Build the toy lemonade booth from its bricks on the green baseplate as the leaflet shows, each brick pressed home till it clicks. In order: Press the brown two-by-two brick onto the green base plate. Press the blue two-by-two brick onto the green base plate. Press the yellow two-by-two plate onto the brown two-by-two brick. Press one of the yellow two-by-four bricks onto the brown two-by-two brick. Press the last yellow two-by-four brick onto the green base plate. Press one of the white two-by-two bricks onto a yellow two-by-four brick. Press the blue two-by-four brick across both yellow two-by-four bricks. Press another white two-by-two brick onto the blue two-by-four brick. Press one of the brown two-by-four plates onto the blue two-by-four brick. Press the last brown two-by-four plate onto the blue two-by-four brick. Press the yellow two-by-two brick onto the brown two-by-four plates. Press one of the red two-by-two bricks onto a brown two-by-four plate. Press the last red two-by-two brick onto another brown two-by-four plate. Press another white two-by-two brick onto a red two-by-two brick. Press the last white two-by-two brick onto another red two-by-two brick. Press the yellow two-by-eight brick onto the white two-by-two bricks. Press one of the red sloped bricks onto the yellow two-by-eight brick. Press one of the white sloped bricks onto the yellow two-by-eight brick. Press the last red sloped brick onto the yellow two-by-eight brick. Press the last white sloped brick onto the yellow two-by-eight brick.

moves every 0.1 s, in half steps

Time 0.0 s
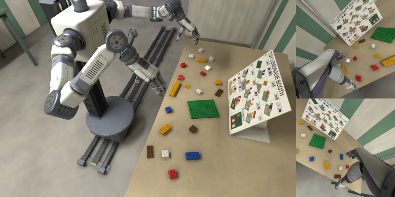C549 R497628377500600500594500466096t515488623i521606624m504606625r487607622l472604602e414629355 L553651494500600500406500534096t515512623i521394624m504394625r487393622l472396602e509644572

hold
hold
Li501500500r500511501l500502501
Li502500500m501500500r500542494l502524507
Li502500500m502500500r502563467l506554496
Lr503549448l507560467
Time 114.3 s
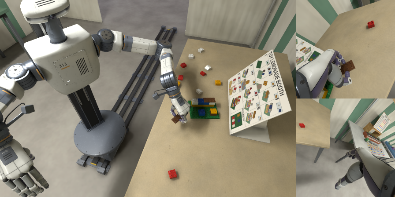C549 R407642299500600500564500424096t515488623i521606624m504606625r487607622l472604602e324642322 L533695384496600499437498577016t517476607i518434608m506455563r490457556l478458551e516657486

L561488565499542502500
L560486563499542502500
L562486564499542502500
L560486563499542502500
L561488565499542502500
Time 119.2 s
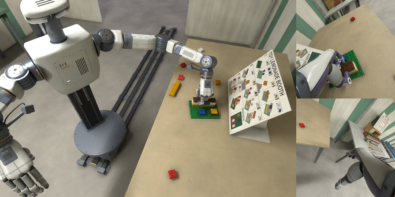C549 R407642299500600500564500423096t515488623i521606624m504606625r487607622l472604602e324642322 L565698415486599500497499600016t515476607i518434608m506455563r490457556l478458551e515654495

L500506500
L500508500
L500508500
hold
L500508500
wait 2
L500504500t500498499i501506498
L500500500t501500500i500501500
L500496500t500502500i500498500
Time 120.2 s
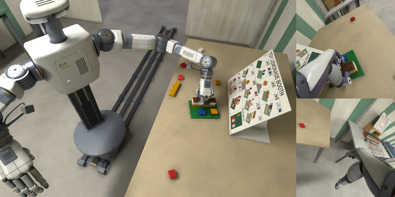C549 R407642299500600500564500423096t515488623i521606624m504606625r487607622l472604602e324642322 L565699415486599500497499600016t516476607i518434608m506455563r490457556l478458551e515654495

L500494500t499505501i499496500
L500490500500504493500t499504500
L502486501499508486500t500501500i499496500m500501503r500502502l500501501
L502484501500510481500t501499499m500501507r500501504l501503503
L503486502500508481500m500501508r500502507l501502505
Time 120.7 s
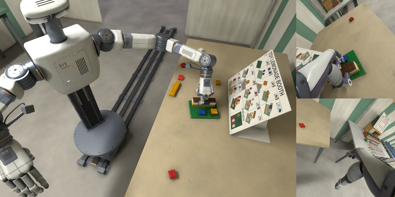C549 R407642299500600500564500423096t515488623i521606624m504606625r487607622l472604602e324642322 L565696416494600501502499600022t515479607i517428608m506456566r490458558l478460553e515653497

L502492501498506487500t501499499m500500506l500501503
Lm500500504r500500503l500500502
Lm500500503r500500502l500500502
Lr500500502
Ll501500502
Lt501489500i501512499r500501502l501500502
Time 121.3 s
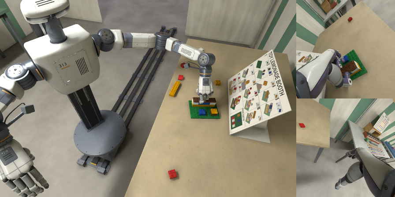C549 R407642299500600500564500424096t515488623i521606624m504606625r487607622l472604602e324642322 L566695416500600500504500600021t516478606i516428608m506457574r490459565l479461558e515652499

Lt501497500i501503499
Lt501496499i501504498m500500498r500500499l500500499
Lt501495500i501505500m500500501r499500500l500500501
Li500504501m500500501r500500501l500500501
Lt500499501i500504501r500500501
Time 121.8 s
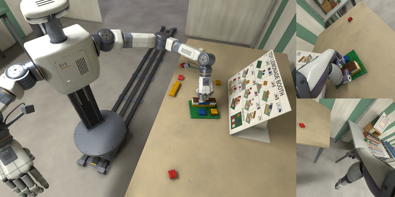C549 R407642299500600500564500423096t515488623i521606624m504606625r487607622l472604602e324642322 L566695416500600500504500600007t518469606i518437608m506457574r490460566l479461559e515652499

Lt500499500
Lt500499500
Lt500500499i500503499
Lt500496497i501506497m500500498r500500497l500500498
Lt500499499i500502499m500499500r500500499l500500499
Lt500500501i500498501r500500501l500500501
